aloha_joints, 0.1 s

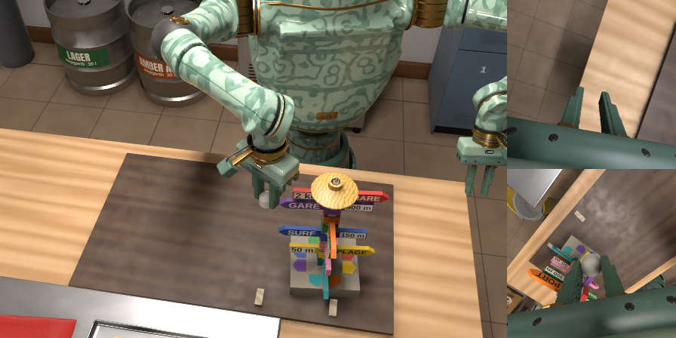R joints 125 29 -109 69 -104 111 -132, 595 -213 1072, 0 0 -100, -73 -68 0, 27. L joints 108 65 -107 122 94 -80 76, 492 279 916, 34 -5 -94, -14 -99 0, 24. Torso joints 272. Base. Camera 1270 -294 1890, -67 6 -74, 9 100 -1
[1.886, 1.130, -1.865, 2.135, 1.632, -1.390, 1.333, 0.22, 2.183, 0.499, -1.909, 1.210, -1.807, 1.940, -2.304, 0.24, 0.272, 0.000, 0.000, 0.000]

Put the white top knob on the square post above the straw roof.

[1.886, 1.130, -1.865, 2.135, 1.632, -1.389, 1.333, 0.22, 2.231, 0.375, -1.891, 1.141, -1.779, 2.008, -2.334, 0.20, 0.272, 0.000, 0.000, 0.000]
